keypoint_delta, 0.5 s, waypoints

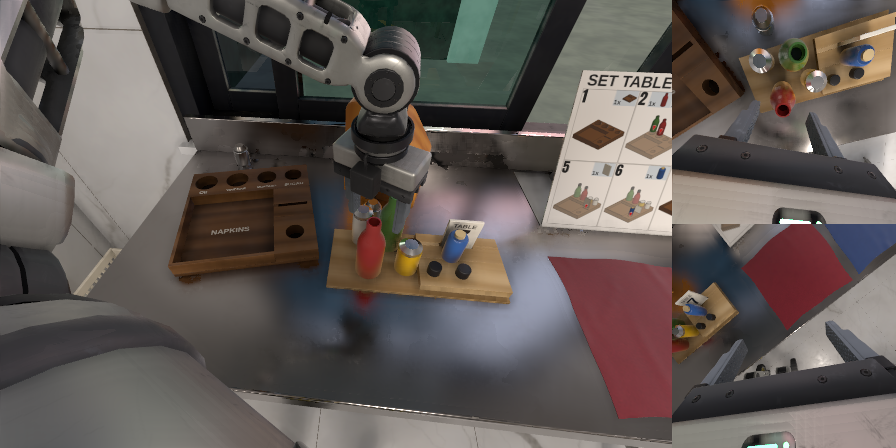R 383 216 63, 23 90 37, 85 0 -53, 110. L 60 314 315, 6 100 8, 82 0 -57, 65. Base. Head 32 47. Camera 470, 0 73 68, 100 0 0

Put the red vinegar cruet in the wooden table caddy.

R500500501 L500579502500499499500500499 B500500500 E499500
